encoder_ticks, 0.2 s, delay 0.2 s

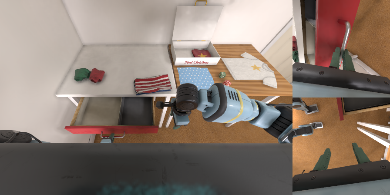R joints 74 38 -77 121 60 -95 -16, 369 -136 220, 3 0 -100, 100 7 3, 60. L joints 61 39 -122 107 -29 -79 34, 344 205 37, 80 0 -60, -60 0 -80, 10. Torso joints 469. Base. Head 0 55. Camera 146 0 736, 57 0 -82, 0 -100 0
2887,2476,1167,3422,2733,967,1870,60,2740,2493,665,3261,1713,1150,2435,10,469,0,0,2048,2048,2673

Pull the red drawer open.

2887,2477,1167,3426,2733,965,1873,60,2727,2498,655,3279,1705,1135,2427,0,469,0,0,2048,2048,2672
